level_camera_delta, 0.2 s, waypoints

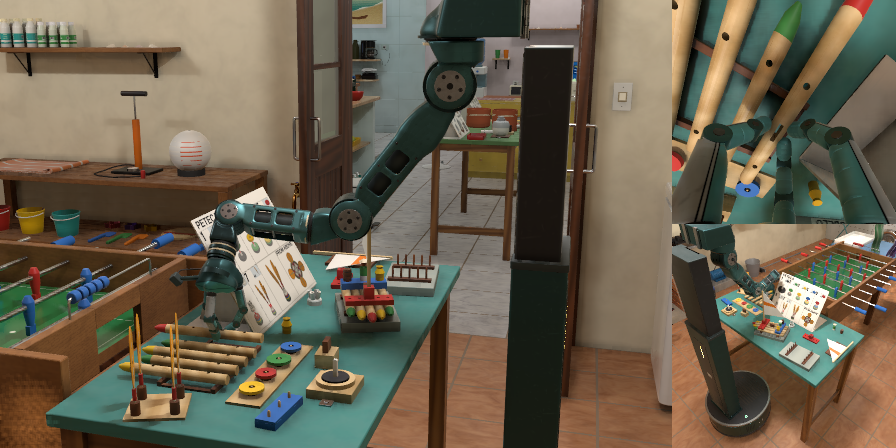R -252 623 1625, 0 100 0, 30 0 96, 18, tips 0 -26 153, 11 7 150, -11 7 150. Base. Camera 668, 0 23 97, 100 1 0

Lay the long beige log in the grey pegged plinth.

R500471500499499500485t500514494i495497497m507495496 B500500501
